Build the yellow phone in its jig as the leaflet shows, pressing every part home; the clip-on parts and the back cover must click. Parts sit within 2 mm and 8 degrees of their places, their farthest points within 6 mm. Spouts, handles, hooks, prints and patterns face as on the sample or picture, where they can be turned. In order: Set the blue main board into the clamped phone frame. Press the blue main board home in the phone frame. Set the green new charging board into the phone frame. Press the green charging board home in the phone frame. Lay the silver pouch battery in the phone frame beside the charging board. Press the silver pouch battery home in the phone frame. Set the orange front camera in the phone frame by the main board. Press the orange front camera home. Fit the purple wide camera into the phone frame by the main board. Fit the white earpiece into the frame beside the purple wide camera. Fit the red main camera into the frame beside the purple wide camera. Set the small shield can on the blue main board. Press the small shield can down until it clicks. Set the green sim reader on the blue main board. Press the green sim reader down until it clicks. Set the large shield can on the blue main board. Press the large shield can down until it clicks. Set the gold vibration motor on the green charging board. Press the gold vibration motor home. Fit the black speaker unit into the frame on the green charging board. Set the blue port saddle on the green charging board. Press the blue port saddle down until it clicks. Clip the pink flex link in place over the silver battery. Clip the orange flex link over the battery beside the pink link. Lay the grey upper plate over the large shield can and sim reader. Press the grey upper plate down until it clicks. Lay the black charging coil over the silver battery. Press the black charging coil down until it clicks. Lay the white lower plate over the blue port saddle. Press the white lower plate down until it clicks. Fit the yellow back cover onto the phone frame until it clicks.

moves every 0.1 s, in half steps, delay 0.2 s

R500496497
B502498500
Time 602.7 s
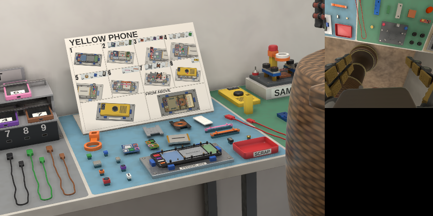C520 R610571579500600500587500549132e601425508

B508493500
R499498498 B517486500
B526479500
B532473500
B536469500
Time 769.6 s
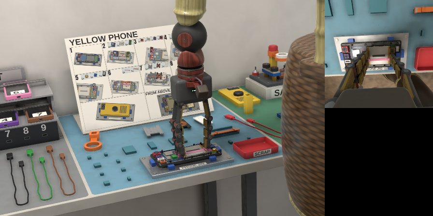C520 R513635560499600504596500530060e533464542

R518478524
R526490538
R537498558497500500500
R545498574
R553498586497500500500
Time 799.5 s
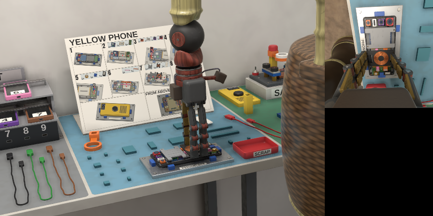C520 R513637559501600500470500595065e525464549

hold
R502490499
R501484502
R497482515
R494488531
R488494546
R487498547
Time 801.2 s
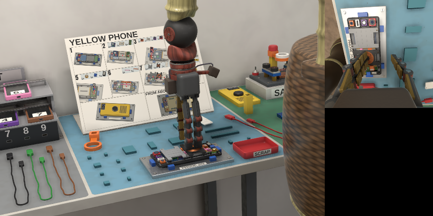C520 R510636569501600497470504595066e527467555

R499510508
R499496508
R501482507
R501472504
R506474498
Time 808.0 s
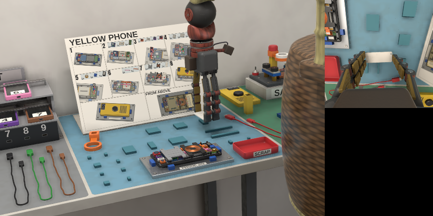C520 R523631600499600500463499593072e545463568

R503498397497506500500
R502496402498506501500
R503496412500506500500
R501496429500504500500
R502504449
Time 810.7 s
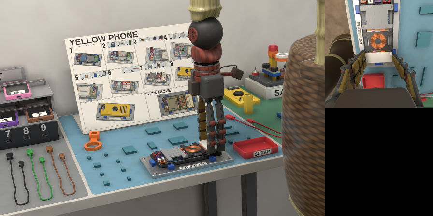C520 R523636564499600500470500595072e534464554

R502498499
hold
hold
hold
R503492500
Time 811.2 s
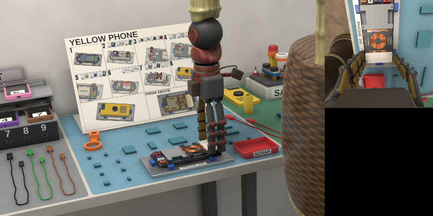C520 R523637564500600500470500595077e534464554

R501488502
R497486515
R493490529
R490494544
R488498546
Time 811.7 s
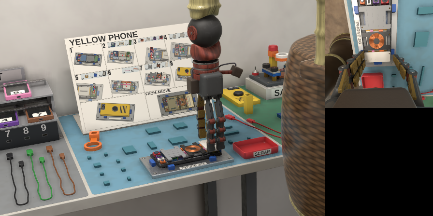C520 R522635566499600500470500595077e534463555

R491502536
R495504519
R501508504
R501510502
R501516502
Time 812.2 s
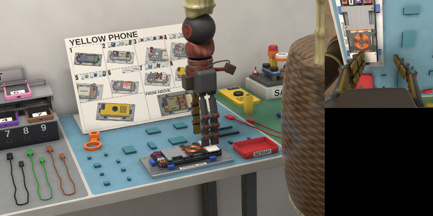C520 R520636575500600499470500595077e535464559

R501522502
R501526502
R500528503
hold
R499522506
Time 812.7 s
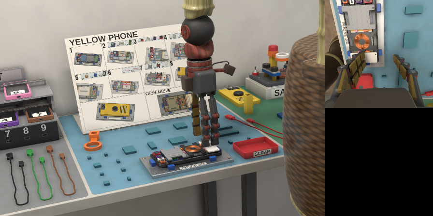C520 R520637574501600496469504595079e535466560

R501510507
R501496507511502504500
R499482506
R501472504
R506474498
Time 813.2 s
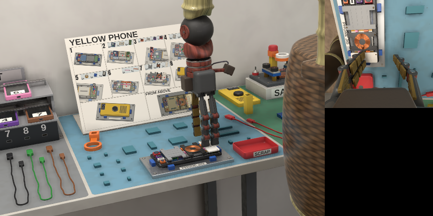C520 R519636575501600497470503595077e535465560

hold
hold
hold
hold
hold
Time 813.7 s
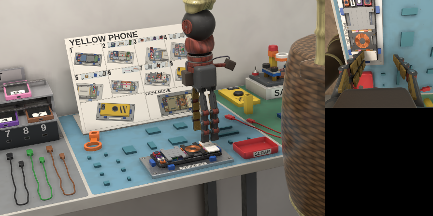C520 R520633575500600500470500595077e536462559

R502484499500500500470
R503470497
R504456502
R507452505500502500500
R511460520500508500500
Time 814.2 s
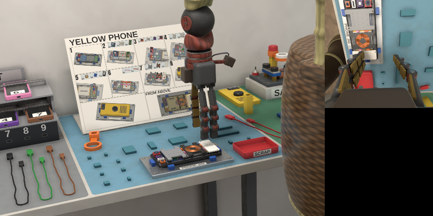C520 R520629575500600500470500595076e538458557

R521476535500516500500
R533490553500526500500
R540494571500532500500
R547496586500538500500
R552498597500544500500
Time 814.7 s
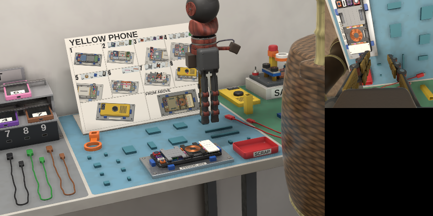C520 R525623585500600500486500599047e545454561

R553498602500546500500
R551496606500546500500
R548496606502546499500
R546496607502548499500
R544498604502548499500
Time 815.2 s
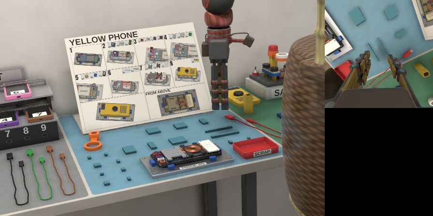C520 R537623611499600499524501597047e558458573

R541498606502546499500
R538498606502546499500
R537498607502546499500
R535496606503546500500
R532496605503546500500
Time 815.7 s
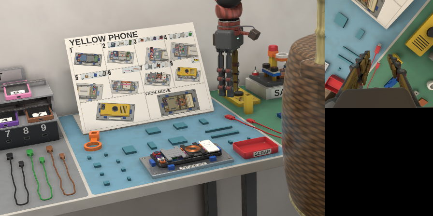C520 R546624635500600499558501582047e565465582

R530496605503548500500
R528496606502546499500
R524496602502544499500
R521500592501540502500
R514510574503534500500
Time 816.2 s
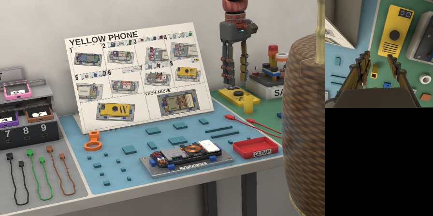C520 R554623664500600499587501549047e573480593

R513520557503526500500
R505536535503516500500
R502546519503508500500
R500546503
R499534498
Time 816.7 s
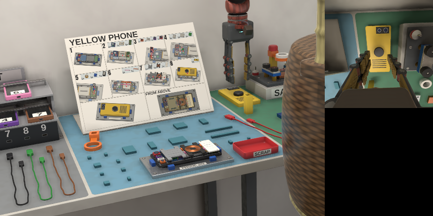C520 R557631678499600499595501530047e576495598

R499516496
hold
hold
R500496497
hold
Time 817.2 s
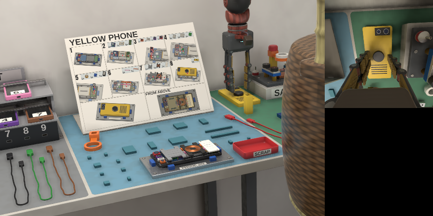C520 R557636678499600500595501531047e576499599

R500500497
R499504496500502500500
R499508496
R499512496
R499512496
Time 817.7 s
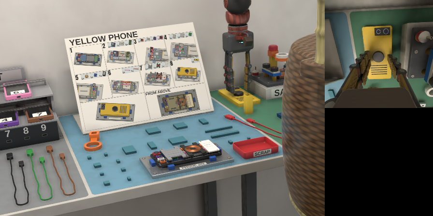C520 R557637678499600500595501530047e576500599

R499512496
hold
hold
hold
R500498497
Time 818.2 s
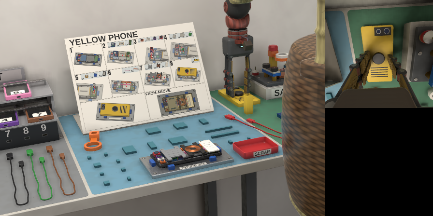C520 R557640678499600500595501530047e575503599

hold
R500496497500500500479
R499496496
hold
hold
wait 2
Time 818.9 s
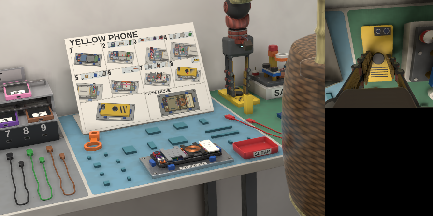C520 R557640678499600500595501530033e575503599

hold
hold
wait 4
R496496495
hold
hold
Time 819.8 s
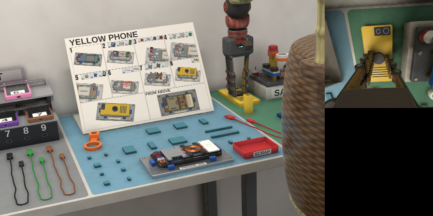C520 R557640678499600500595501530031e575503599

hold
hold
R500482497
R500466497
R499444498
R501432494
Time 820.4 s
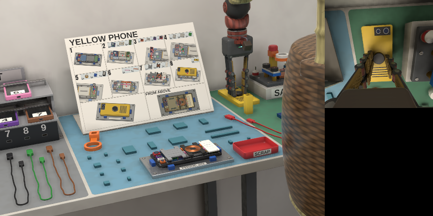C520 R556639678499600500595501530031e575500599

R501424492499498498500
R503424485499496498500
R506440472499490498500
R508456457500486500500
R510476437500480500500
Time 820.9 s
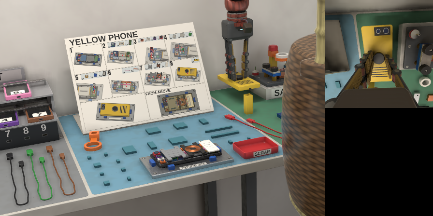C520 R557622676500600500595500532031e576485596

R512486423500474500500
R510494409499468498500
R508496403497466500500
R503496399497466500500
R498496400498466501500
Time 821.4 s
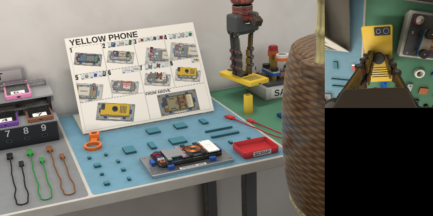C520 R560618659500600501586500551031e576470589

R492496403500464500500
R490496402499464498500
R482496403499466498500
R478496404498466501500
R474498405498466501500
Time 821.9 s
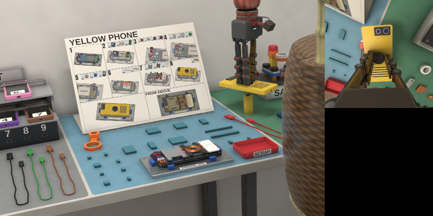C520 R558618635500600500567500575031e573459580

R471498405498464501500
R464496406500464500500
R459496407499466498500
R452496407497466500500
R449496407498466501500
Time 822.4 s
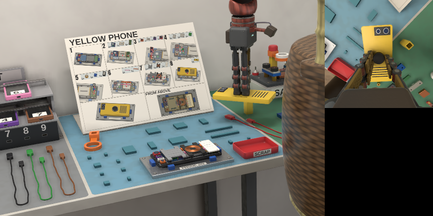C520 R551619612499600500541500591031e566453571

R445496408498466501500
R441496409498466501500
R435498411498464501500
R431498409498464501500
R425498412498466501500
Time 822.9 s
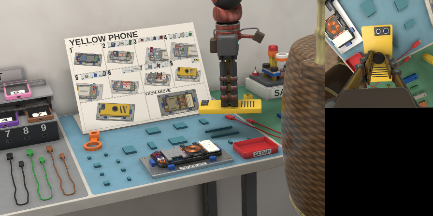C520 R537618589500600500513500599031e553450560

R420496413498466501500
R420496418498468501500
R423498426498470501500
R435506440498476501500
R449520454498480501500
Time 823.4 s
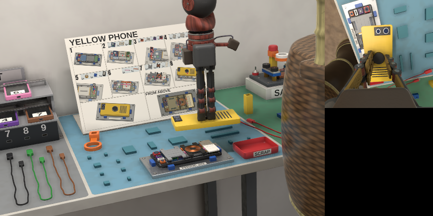C520 R517619568501600500483500599031e538450546

R467536470498488501500
R482548484500494503500
R494546492500498503500
R499534498
R503514500
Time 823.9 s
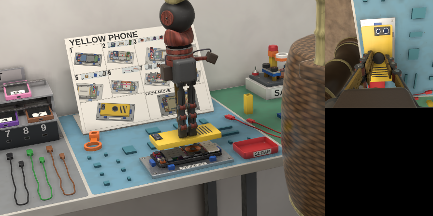C520 R507627559500600499471501596031e529458543

R504504499
hold
hold
hold
R501496502
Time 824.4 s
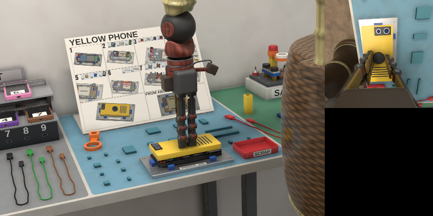C520 R507631559500600499471500596032e528460544

R503496503
R505496503
hold
hold
hold
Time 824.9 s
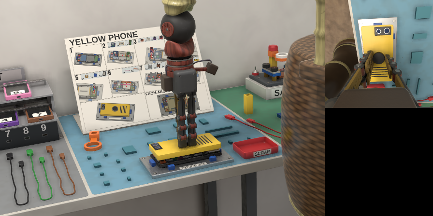C520 R507631559500600499471501596032e528460545

R500500500500498500500
R501502502
R501504502
R503504500
R504504499
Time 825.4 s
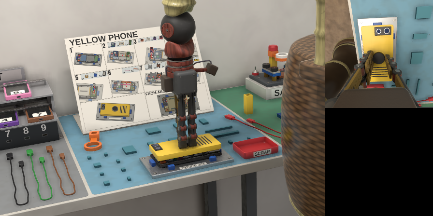C520 R507631560500600499470501595032e528461545

R504504499
R503506497
R503506497
R502504499
R503500500
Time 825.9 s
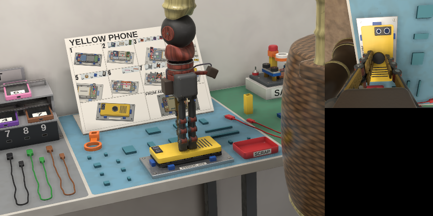C520 R507634559500600499470501595032e527463545

R503500500
R502500499
R502504499
R502510499
R502516499
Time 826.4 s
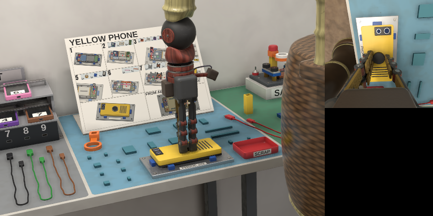C520 R507634559500600499470501595032e527464546

R502522499
R502530499
R502534499
hold
R502532499
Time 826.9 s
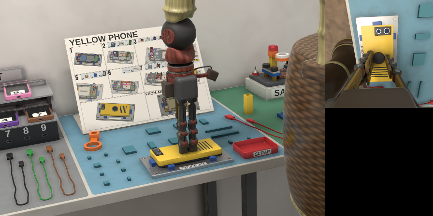C520 R507635560500600499470501595032e526465546

R502516499
R502502499
R502500499
R502498499
hold
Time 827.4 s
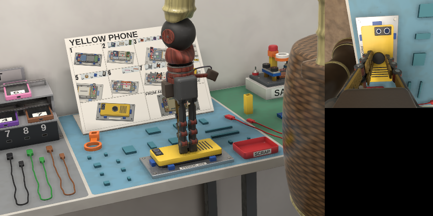C520 R507635560500600499470501595032e527464546

hold
R502498499500500500510
R502498499500500500507
hold
R502500499
hold
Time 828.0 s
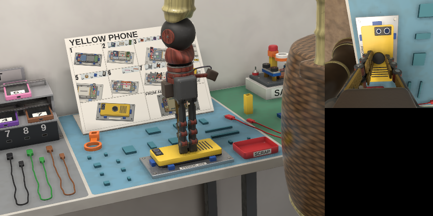C520 R507635560500600499470501595033e527464546

hold
hold
hold
R502486499
R503472500
R503448500
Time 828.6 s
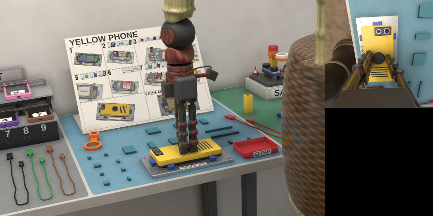C520 R507634559500600499470501595039e527464545

R504432499
R505420496
R508420491
R513430479
R521444462
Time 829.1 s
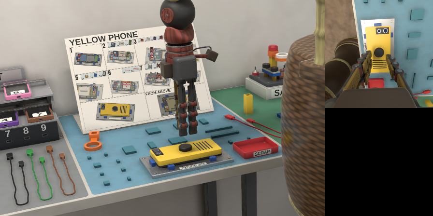C520 R508619559500600500470500595039e534450540

R529466450
R531482446
R528494456
R518498472
R510498487
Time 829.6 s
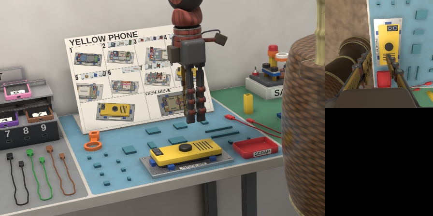C520 R514611548500600500470500595039e538441533

hold
hold
hold
hold
hold
